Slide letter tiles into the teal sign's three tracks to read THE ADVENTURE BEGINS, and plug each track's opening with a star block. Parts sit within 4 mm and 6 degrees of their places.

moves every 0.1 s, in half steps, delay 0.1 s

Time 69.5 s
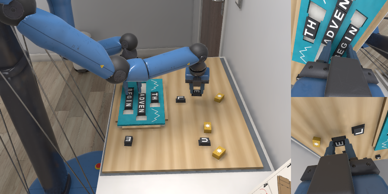C537 R544684503507596528401503515033e468624457 L477687513500599486407495464049e403647545

R422502489496492500500 L538502617510432508500
R422502489494492499500 L538500617508430507500
R424502488494494499500 L538502617508430507500
R424502488494494499500 L540500618511432506500
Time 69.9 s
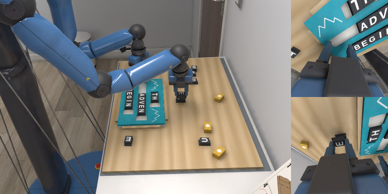C537 R527685500507597524401505509033e453635453 L485687538500600490438492422049e406647542

R422500489494492499500 L540500618511432504500
R422502489495492497500 L538500617510432503500
R426508489496494498500 L538500614508432502500
R431512489496494500500 L534500608508436502500
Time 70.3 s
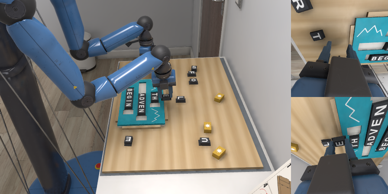C537 R510685498508597521400508504033e438642448 L493688564500600496485496401049e417647543

R449514493496494500500 L526504581506454501500
R469514494 L519508549504472500500
R486508497 L508506523504486500500
hold
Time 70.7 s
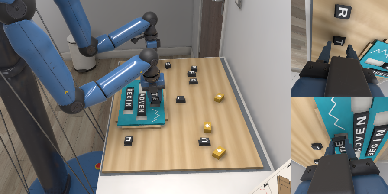C537 R501688496508598519400508501033e429645445 L498689579500600499515499401049e426646548

hold
hold
R499512502 L504512497
R497522501 L505526496
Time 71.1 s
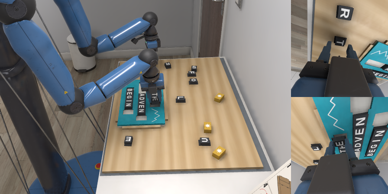C537 R501688496508598519400508501033e429645444 L498689579500600500516500401049e426646548

R491516500 L502530496
R488504500 L501528498
R493500508500500509500 L500518500
R498502512502500517500 L498508499501498498477
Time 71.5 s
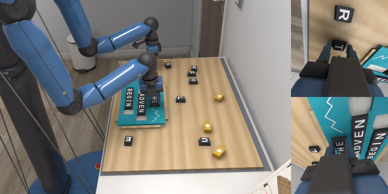C537 R499691496508598519400508501033e427645444 L499695578500600500516500401049e426646548

R500504509510500515500
R501506503518500505500 L499500502
R500510500516500500500 L499500502
R500510500510500499500
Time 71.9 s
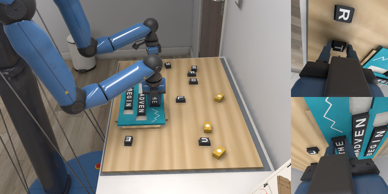C537 R500692497500596527400500501033e430645444 L499696578500600501517501401044e425646547

R500508512
R501504523502500501500
R501502530502500501500 L502498501
R500502530 L500494500
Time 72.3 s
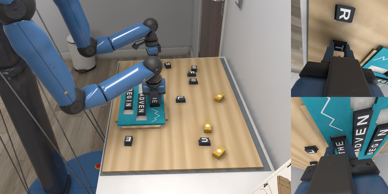C537 R500693500500595530400500501033e430645444 L499696579500600500517500401033e425646548

R499502522502500501500 L500484500
R499502513502500501516 L500476500
L500482500
hold
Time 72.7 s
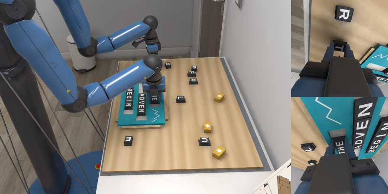C537 R500693504500595530400500501033e431644446 L499692578501600501517501401033e425646548

hold
L499496497
L497478485498494499500
L494462465498486499500
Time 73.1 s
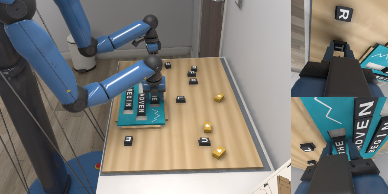C537 R500693504500595531400499501049e431644446 L499691578500600500517500402033e426646548

R498494499 L492468432498476499500
R500490500 L488482402496464500500
R500480500 L485492391494458499490
R502470496 L486496389494458499500
